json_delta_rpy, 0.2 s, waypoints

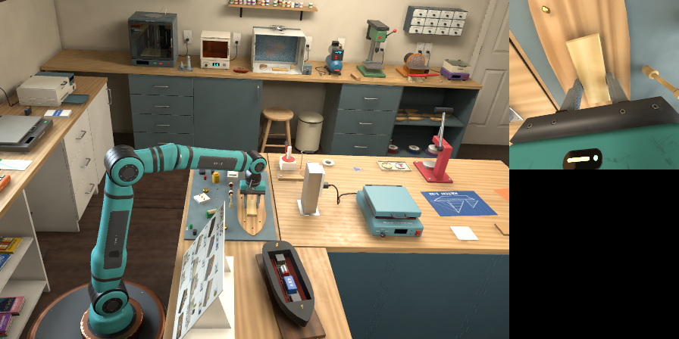R 646 306 29, 0 0 -100, -100 -2 0, 43. Base. Camera 537 -1240 1127, 6 86 -51, 100 -4 6

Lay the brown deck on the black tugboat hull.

{"arm": {"position": {"x": 0.1, "y": -1.1, "z": 16.4}, "grip": 0.31}, "base": {"forward": 0.0, "left": 0.2, "turn_left": 0.0}}
